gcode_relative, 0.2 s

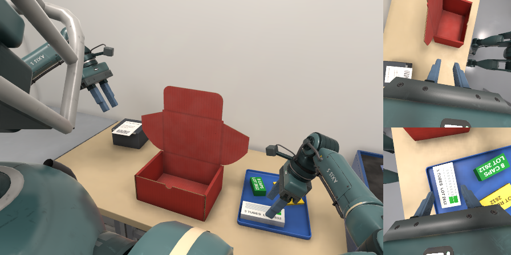R 541 -264 53, -5 40 -92, 99 12 0, 65. L 532 239 258, 1 -49 -87, -100 -1 -1, 31. Base. Camera -77 -280 561, 83 34 -44, 39 -92 2

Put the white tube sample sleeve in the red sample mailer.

T1 G91 G1 X-0.8 Y6.7 Z-16.2
